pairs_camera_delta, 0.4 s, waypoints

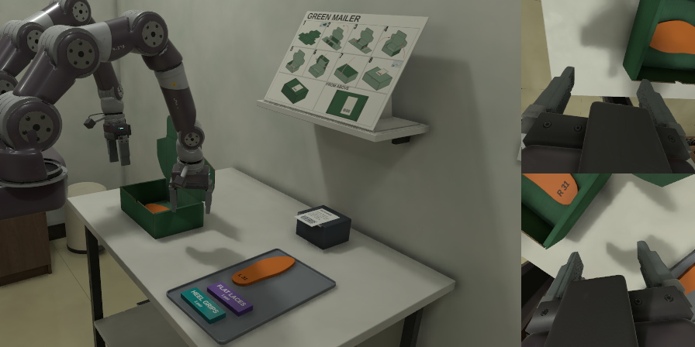R -191 92 1257, -7 87 50, 100 5 4, 81. L -467 -45 1512, 6 98 21, 61 13 -78, 94. Base. Camera 632, 5 -94 -33

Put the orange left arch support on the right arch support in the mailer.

R: position x=+82 y=+39 z=-73 rotation rx=-2.2 ry=+23.9 rz=+8.5 | L: position x=+0 y=+0 z=+0 rotation rx=+0.1 ry=+0.0 rz=+0.0 | base forward=+0 left=+0 turn_left=+0.0
